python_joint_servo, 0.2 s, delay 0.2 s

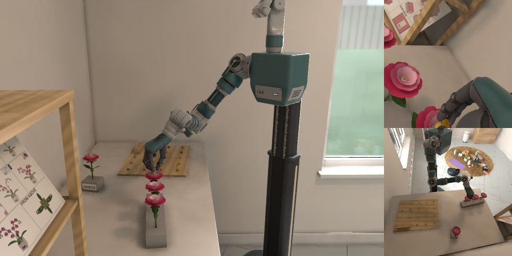R joints 27 27 -31 102 5 -82 43, 595 -169 189, 8 -9 -99, 97 -21 9, 5, tips 15 35 124, 24 54 126, 6 57 125, -10 43 56, -22 42 51. Torso joints 849. Base. Camera 1376 856 727, -67 -69 -28, -72 69 0
arm.servo_j([0.474, 0.467, -0.546, 1.772, 0.089, -1.429, 0.748])
arm.gripper.move(0.005)
arm.move_thumb(0.015, 0.035, 0.124)
arm.move_index(0.024, 0.054, 0.126)
arm.move_middle(0.006, 0.057, 0.125)
arm.move_ring(-0.010, 0.043, 0.056)
arm.move_little(-0.022, 0.042, 0.051)
torso.move(0.849)
base.move(0.000, 0.000, 0.000)

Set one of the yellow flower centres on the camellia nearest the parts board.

arm.servo_j([0.466, 0.467, -0.548, 1.773, 0.084, -1.423, 0.753])
arm.gripper.move(0.000)
arm.move_thumb(0.016, 0.046, 0.120)
arm.move_index(0.022, 0.048, 0.123)
arm.move_middle(0.006, 0.051, 0.122)
